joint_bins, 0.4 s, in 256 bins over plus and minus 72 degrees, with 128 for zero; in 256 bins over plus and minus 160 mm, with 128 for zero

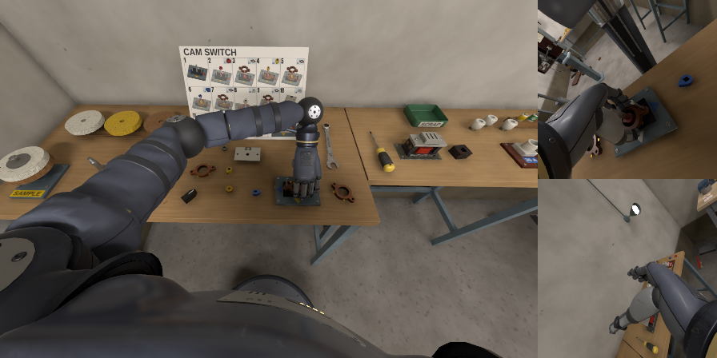R joints -34 58 93 141 70 -67 115, 358 -444 1327, 90 43 -4, 43 -90 0, 96, tips 15 -12 123, 21 106 124, 4 106 125, -13 107 122, -28 104 102. L joints 71 13 -81 75 107 -99 -104, 442 6 891, 0 -1 -100, 98 22 0, 46, tips 15 -15 124, 22 -75 125, 4 -75 126, -13 -70 122, -27 -71 110. Torso joints 695. Head 14 56. Camera 119 17 1394, 54 13 -83, 24 -97 0

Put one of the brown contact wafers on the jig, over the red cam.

128 128 128 128 128 128 128 255 128 128 128 128 128 128 128 128 128 128 128 128 128 128 128 128 128 128 128 128 128 128 150 128 136 128 128 120 128 128 120 128 128 119 128 128 120 128 128 128 128
